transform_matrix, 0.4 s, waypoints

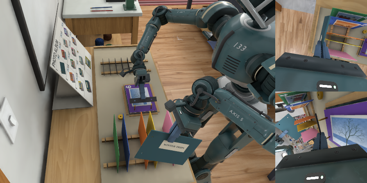R 437 -64 74, 8 88 -47, -3 -46 -89, 1. L 447 283 235, 39 9 -92, -9 -99 -14, 3. Base. Camera 698 691 884, -21 -69 -70, -97 25 5
right matrix: 0.997 -0.034 0.076 0.437 -0.083 -0.464 0.882 -0.064 0.005 -0.885 -0.465 0.074; gripper: 0.001
left matrix: 0.918 -0.089 0.385 0.447 -0.134 -0.987 0.092 0.283 0.372 -0.136 -0.918 0.235; gripper: 0.003
base: 0.000 0.000 0.000

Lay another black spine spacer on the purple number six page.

right matrix: 0.997 -0.034 0.075 0.440 -0.082 -0.464 0.882 -0.046 0.005 -0.885 -0.465 0.067; gripper: 0.000
left matrix: 0.918 -0.089 0.386 0.447 -0.134 -0.987 0.092 0.283 0.372 -0.136 -0.918 0.235; gripper: 0.000
